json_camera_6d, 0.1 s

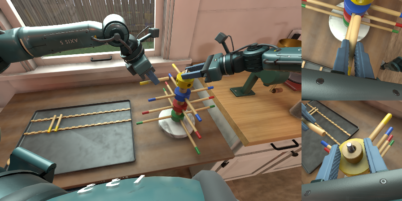R 137 -104 526, -77 7 64, 46 -63 62, 39. L 15 -75 502, 50 49 72, 31 67 -67, 11. Base. Head 21 45. Camera 617, 0 -71 -71
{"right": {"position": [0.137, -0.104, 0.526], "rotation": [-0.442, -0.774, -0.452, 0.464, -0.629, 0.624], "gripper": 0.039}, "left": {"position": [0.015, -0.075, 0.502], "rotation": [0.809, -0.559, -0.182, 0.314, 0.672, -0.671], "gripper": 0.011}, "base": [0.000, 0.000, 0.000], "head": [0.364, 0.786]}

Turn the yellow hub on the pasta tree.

{"right": {"position": [0.136, -0.105, 0.526], "rotation": [-0.443, -0.775, -0.450, 0.458, -0.627, 0.630], "gripper": 0.020}, "left": {"position": [0.033, -0.066, 0.519], "rotation": [0.811, -0.554, -0.186, 0.307, 0.675, -0.671], "gripper": 0.000}, "base": [0.000, 0.000, 0.000], "head": [0.361, 0.785]}
